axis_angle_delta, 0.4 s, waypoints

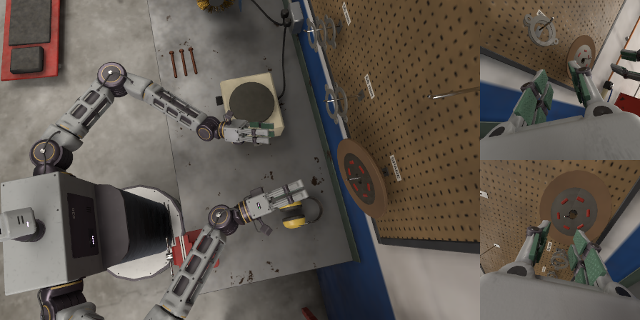R 822 -52 537, 97 16 17, 16 3 -99, 44. L 794 177 383, 84 -37 39, -54 -54 65, 40. Camera 637 -125 1424, 4 21 -98, 98 -20 0

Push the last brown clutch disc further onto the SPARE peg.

right position: -0.1 0.0 -0.1; rotation: -0.10 0.99 -0.07 0.2
left position: 0.1 0.1 -0.1; rotation: 0.79 0.60 -0.09 0.1
